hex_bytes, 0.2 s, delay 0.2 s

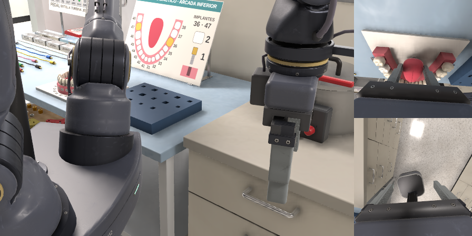R 128 258 423, 0 100 0, -35 1 -94, 110. L -309 456 1368, -29 90 -32, 75 1 -66, 55. Base. Camera 511, 0 42 91, 100 1 0

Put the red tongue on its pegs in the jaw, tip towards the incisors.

800800800800800800000800800800800800800977800800800
